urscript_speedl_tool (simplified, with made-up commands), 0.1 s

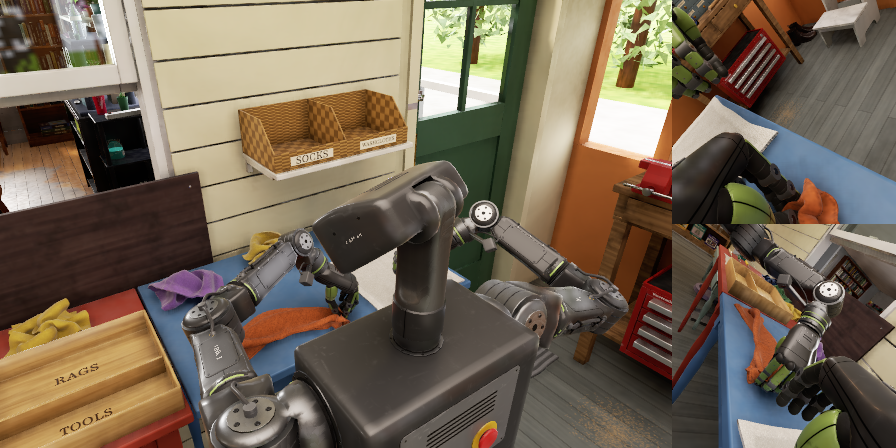R 174 634 921, -35 94 -5, -93 -35 -10, 48, tips 15 15 125, 21 78 126, 4 79 125, -12 79 121, -27 81 109. L 3 719 901, 0 100 1, -99 0 -11, 1, tips 15 -35 125, 22 -51 126, 6 -51 126, -12 -47 121, -28 -49 110. Base. Camera 1536, -1 46 89, 100 2 0

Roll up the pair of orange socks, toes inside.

right: speedl(in_tool([-0.003, 0.001, 0.003, 0.00, 0.00, 0.00]), a=5)
right: rq_move(128)
right: set_thumb([0.000, 0.000, 0.000])
right: set_index([0.000, 0.000, 0.000])
right: set_middle([0.000, 0.000, 0.000])
right: set_ring([0.000, 0.000, 0.000])
right: set_little([0.000, 0.000, 0.000])
left: speedl(in_tool([-0.001, -0.003, -0.029, 0.17, 0.02, -0.01]), a=5)
left: rq_move(255)
left: set_thumb([0.000, 0.000, 0.000])
left: set_index([0.000, 0.000, 0.000])
left: set_middle([0.000, 0.000, 0.000])
left: set_ring([0.000, 0.000, 0.000])
left: set_little([0.000, 0.000, 0.000])
set_base([0.000, 0.000, 0.00])
